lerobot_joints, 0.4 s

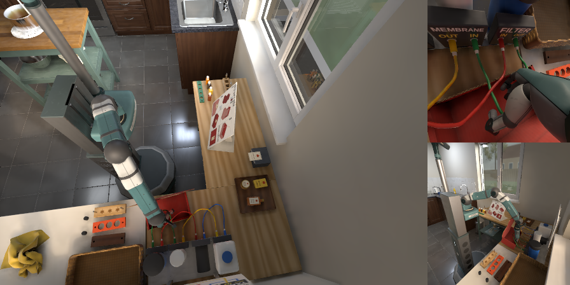R joints 64 67 76 42 75, 337 -484 832, 42 46 -78, -63 -47 -62, 34, tips 15 13 110, 15 81 111, 6 44 74. Torso joints 746. Base. Camera 512 -613 2037, 8 44 -89, 100 -6 6
{"j1.pos": 63.9, "j2.pos": 67.3, "j3.pos": 75.6, "j4.pos": 42.3, "j5.pos": 75.3, "grip.pos": 35, "thumb_x.pos": 15.2, "thumb_y.pos": 13.1, "thumb_z.pos": 109.6, "index_x.pos": 15.1, "index_y.pos": 80.5, "index_z.pos": 110.6, "middle_x.pos": 5.9, "middle_y.pos": 43.8, "middle_z.pos": 74.0, "t1.pos": 746.4, "forward.pos": 0.0, "left.pos": 0.0, "turn_left.pos": 0.0}

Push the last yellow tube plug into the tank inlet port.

{"j1.pos": 64.0, "j2.pos": 67.6, "j3.pos": 74.8, "j4.pos": 42.6, "j5.pos": 75.0, "grip.pos": 36, "thumb_x.pos": 15.8, "thumb_y.pos": 12.3, "thumb_z.pos": 109.2, "index_x.pos": 15.4, "index_y.pos": 80.6, "index_z.pos": 109.9, "middle_x.pos": 5.9, "middle_y.pos": 43.8, "middle_z.pos": 74.1, "t1.pos": 746.4, "forward.pos": 0.0, "left.pos": 0.0, "turn_left.pos": 0.0}
